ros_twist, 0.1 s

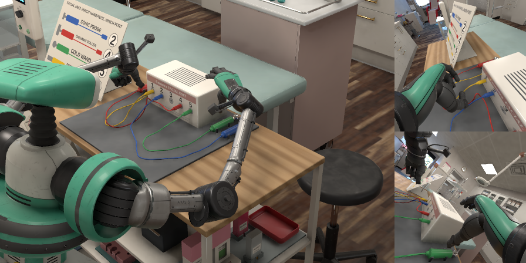R 713 -38 164, 38 62 -69, 34 59 73, 96, tips 15 -12 123, 21 103 125, 4 103 126, -13 107 122, -28 104 102. L 652 247 136, 42 -5 -91, -14 -99 -1, 16, tips 17 -25 106, 17 -69 108, 6 -43 74, -10 -40 66, -21 -39 60. Base. Camera -636 -997 1037, 68 52 -52, 60 -80 -2

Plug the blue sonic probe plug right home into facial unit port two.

right_twist: {linear: {x: -0.027, y: -0.056, z: 0.037}, angular: {x: 0.00, y: 0.00, z: 0.00}}
right_gripper: {position: 0.096}
right_thumb: {thumb_x: 0.000, thumb_y: 0.000, thumb_z: 0.000}
right_index: {index_x: 0.000, index_y: 0.000, index_z: 0.000}
right_middle: {middle_x: 0.000, middle_y: 0.000, middle_z: 0.000}
right_ring: {ring_x: 0.000, ring_y: 0.000, ring_z: 0.000}
right_little: {little_x: 0.000, little_y: 0.000, little_z: 0.000}
left_twist: {linear: {x: -0.061, y: 0.030, z: 0.048}, angular: {x: 0.00, y: 0.00, z: 0.00}}
left_gripper: {position: 0.017}
left_thumb: {thumb_x: 0.000, thumb_y: 0.000, thumb_z: 0.000}
left_index: {index_x: 0.000, index_y: 0.000, index_z: 0.000}
left_middle: {middle_x: 0.000, middle_y: 0.000, middle_z: 0.000}
left_ring: {ring_x: 0.000, ring_y: 0.000, ring_z: 0.000}
left_little: {little_x: 0.000, little_y: 0.000, little_z: 0.000}
cmd_vel: {linear: {x: 0.000, y: 0.000}, angular: {z: 0.00}}
